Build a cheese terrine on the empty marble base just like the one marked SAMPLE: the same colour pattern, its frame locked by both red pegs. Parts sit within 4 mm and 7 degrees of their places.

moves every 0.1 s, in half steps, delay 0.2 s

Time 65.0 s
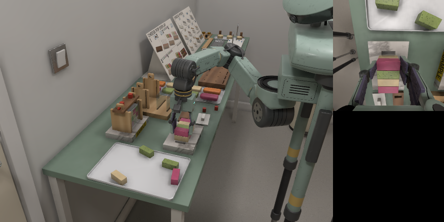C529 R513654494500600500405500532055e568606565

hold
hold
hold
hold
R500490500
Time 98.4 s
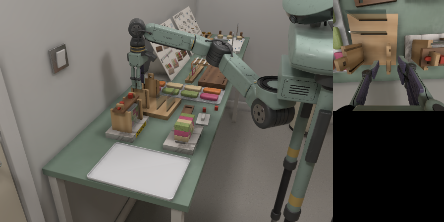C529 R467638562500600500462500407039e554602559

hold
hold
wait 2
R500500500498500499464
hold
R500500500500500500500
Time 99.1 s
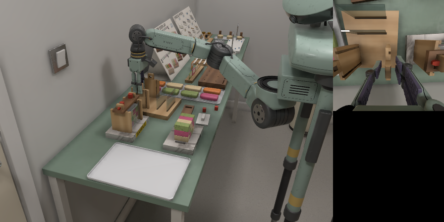C529 R467641562500600500463500407036e554603559

R500500500
hold
hold
hold
hold
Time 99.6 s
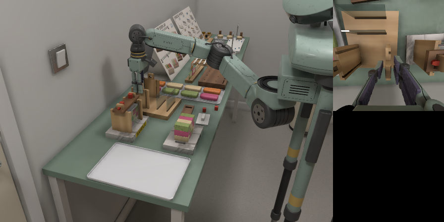C529 R467641562500600500462500407023e554603559

hold
hold
R500492500
R500478500
R500462500
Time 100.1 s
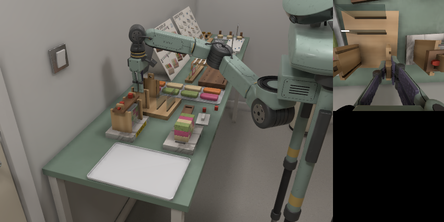C529 R467641562500600500462500407011e554603559

R501454498500502500500
R508450486500516500500
R519446467500538500500
R529444452500556500500
R533444445500566500500
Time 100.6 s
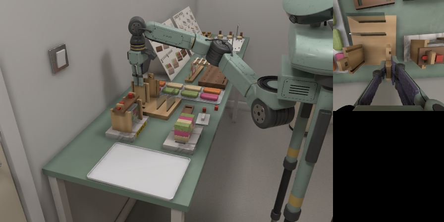C529 R468630560500600500455500411011e555596557

R535446442500570500500
R533446441498570499500
R532450442498570499500
R533456441498570499500
R535464442498570499500
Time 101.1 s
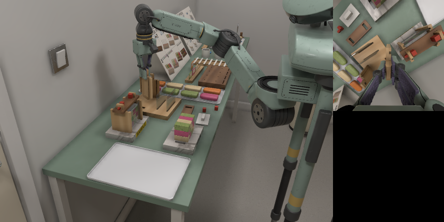C529 R477616545500600500411500454011e562585555

R534474443498568499500
R532484442498568499500e522478494
R533492441500570500500e514498503
R535498442500570500500e513502505
R535502442498572499500e511502504
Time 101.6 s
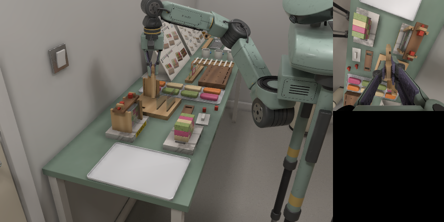C529 R485609530500600500401500511011e567578553

R533504441498570499500e508502502
R532504442498570499500e503506504
R532504442498570499500e507496499
R532504442500570500500e505494498
R535504442500570500500e498498499
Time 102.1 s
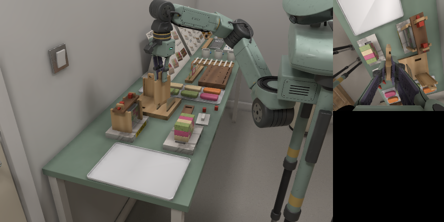C529 R495609513500600500432500574011e571578554

R534504443498568499500e486510504
R533506441498570499500e486508501
R532510442500570500500e488502498
R532524442500568500500e487506499
R532546447498564499500e486514504
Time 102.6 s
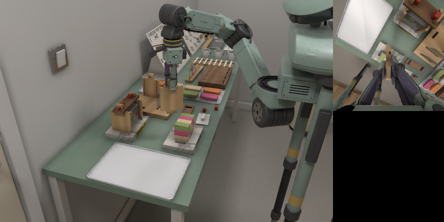C529 R504611497499600501491499600011e569578553

R524572461498548499500e478538515
R512592479498526499500e478550522
R503586495e489542519
R500564500e498526512
R500536500e501514507
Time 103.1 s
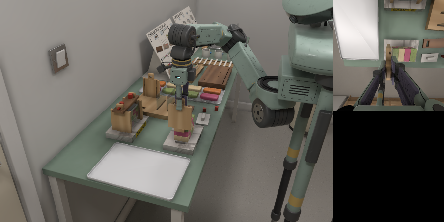C529 R510628487500600501532499595011e564587557

R500514500e501506503
Re501504503
R500500500
hold
hold
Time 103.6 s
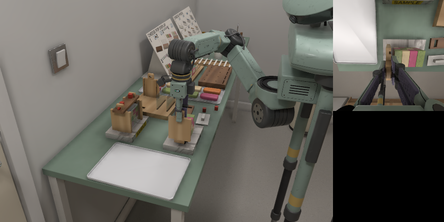C529 R510635487500600500532500595011e564589558

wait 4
R503502506502502501500
R507506513
R506506515
R505504512
R502504505
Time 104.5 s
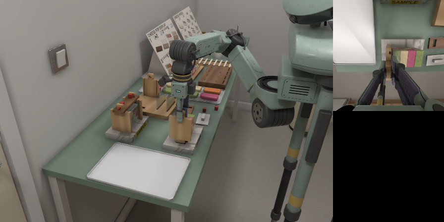C529 R511636489500600501533499594011e565589558

R502504501
R500506500
R500508500
R500506500
hold
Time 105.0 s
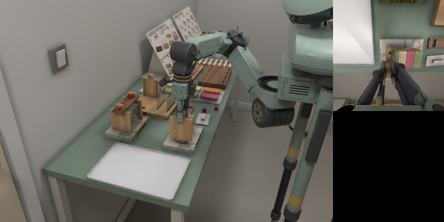C529 R511637490500600501533499595011e567590559

hold
R500508500
R500516500
R500516500
R500508500
R502504501
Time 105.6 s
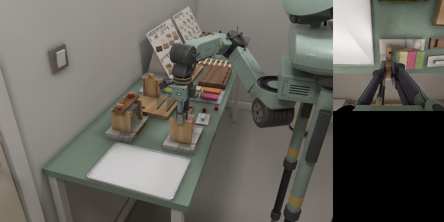C529 R512640490500600501533499595011e567591560

hold
hold
R500502500500500500524
hold
hold
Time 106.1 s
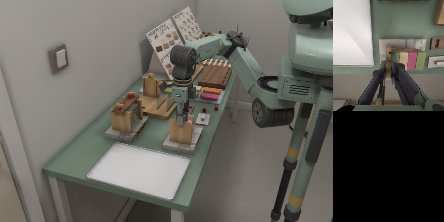C529 R512641490499600501533500595011e567592560

hold
hold
hold
R500492500
R500480500
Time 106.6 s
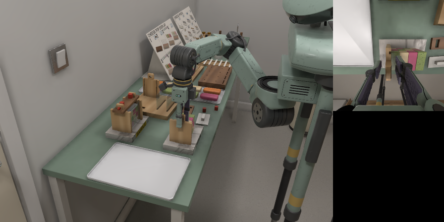C529 R512641490499600501533500595036e567592560

R500460500
R499440502
R493434521
R481444554
R472458583
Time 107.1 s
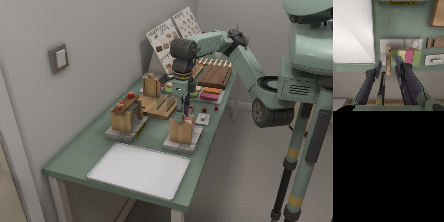C529 R511631490499600501533500595036e568588559

R469474597500502500500
R468486599
R467494601
R466500598503502499500e523498504
R464502601e521490500
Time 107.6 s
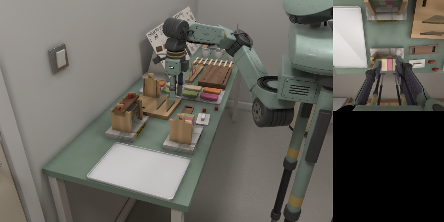C529 R504622513499600500533500594036e575592562

R466500602502502501500
R467502601
R465504604
R466504602502502501500
R465506600
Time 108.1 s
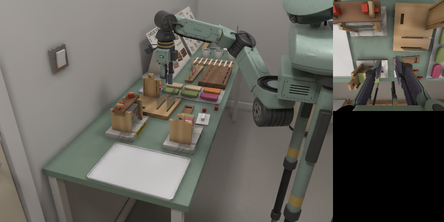C529 R496622538500600500535500594036e577593563

R464510601502502501500e481494494
R466514598e478486490
R466514602e471494491
R465516600502502501500
R465520600
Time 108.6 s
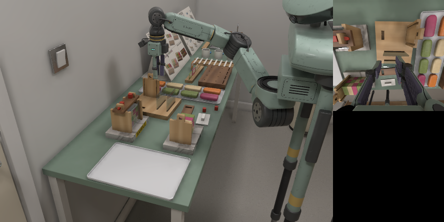C529 R487624565500600499536501593036e572593562

R470518586
R479512562
R487506536504502500500
R493504517
hold
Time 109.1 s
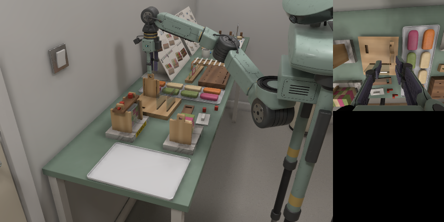C529 R479628589500600499537501593036e559595559

hold
hold
hold
hold
hold
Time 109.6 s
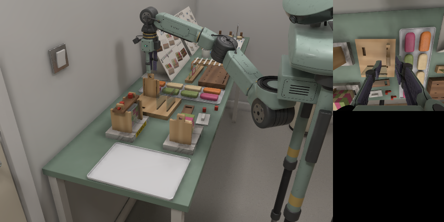C529 R478629590500600500538500593036e558595559

R498514499
R498530499
R500544500
R500546500
R500544500499498502500
R500536500
